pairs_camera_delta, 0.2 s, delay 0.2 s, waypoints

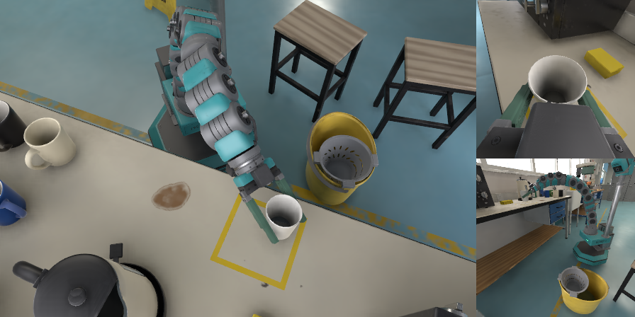R 97 136 707, 52 86 4, -80 50 -34, 63. Camera 1549, 0 -49 -87

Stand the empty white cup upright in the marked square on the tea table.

position x=-42 y=+27 z=+10 rotation rx=+3.3 ry=+2.4 rz=+2.9 grip=-2
